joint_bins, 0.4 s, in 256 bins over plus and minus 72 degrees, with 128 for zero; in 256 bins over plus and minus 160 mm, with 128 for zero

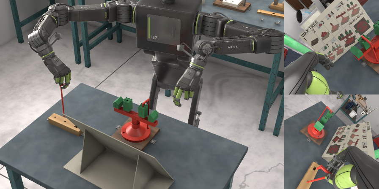R joints 99 58 -91 75 121 -78 -62, 524 -317 233, 4 -5 -100, 22 97 -4, 1, tips 15 37 124, 23 54 125, 6 53 126, -10 41 57, -22 41 52. L joints 110 62 -100 123 77 -65 45, 456 199 240, 0 1 -100, -94 34 0, 63, tips 15 -8 125, 24 -86 125, 6 -85 126, -10 -40 66, -21 -39 60. Torso joints 468. Base. Camera 1808 512 1327, -74 -27 -61, -34 94 -1

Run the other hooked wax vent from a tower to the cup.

133 123 125 132 130 131 134 1 127 122 130 129 131 129 128 130 130 128 129 127 128 129 127 128 128 128 128 128 128 128 167 128 128 128 128 128 128 128 128 128 128 128 128 128 128 128 129 128 128 128
